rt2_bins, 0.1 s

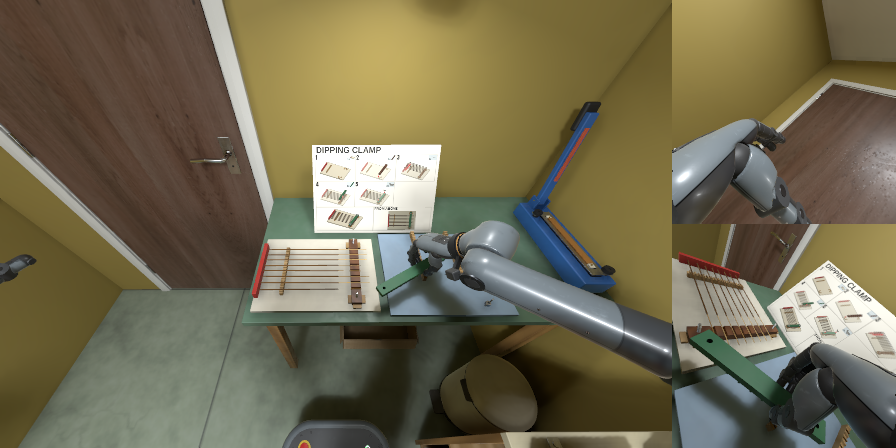R 518 -233 95, -1 0 -100, 85 53 -1, 23, tips 16 25 124, 25 65 125, 6 64 125, -13 42 57. L 340 483 393, 99 -10 10, -8 -97 -24, 96, tips 17 13 122, 29 -106 123, 6 -107 125, -18 -107 121. Base. Head 0 46. Camera 156 0 648, 69 0 -73, 0 -100 0

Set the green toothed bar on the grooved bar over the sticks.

0 132 137 129 128 128 141 235 128 128 128 128 128 128 128 128 128 128 128 128 128 128 128 128 128 128 0 128 128 128 128 128 128 128 128 128 128 128 128 128 128 128 128 128
